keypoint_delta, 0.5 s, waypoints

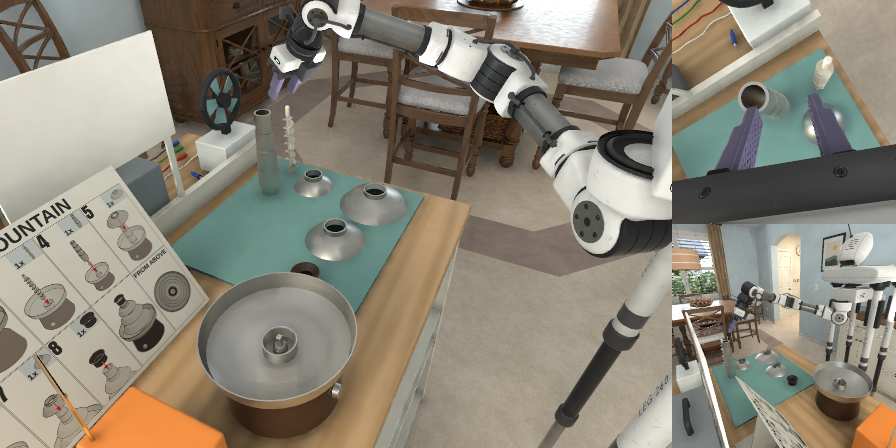R -116 379 960, -39 84 37, 70 1 72, 44. Base. Camera 654, 0 62 79, 100 0 0

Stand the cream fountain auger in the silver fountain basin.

R487544580507499522521499507 B500500500
